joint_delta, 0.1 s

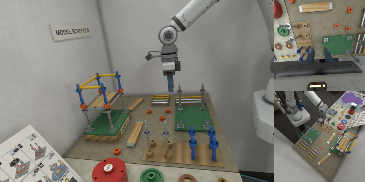R joints -25 19 107 -1 54 10, 500 204 1055, 0 -1 -100, 27 -96 1, 32. Torso joints 528. Base. Camera 263 864 1317, 50 -79 -35, -86 -49 -14

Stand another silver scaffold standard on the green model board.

R441523465504511556500 B500500500
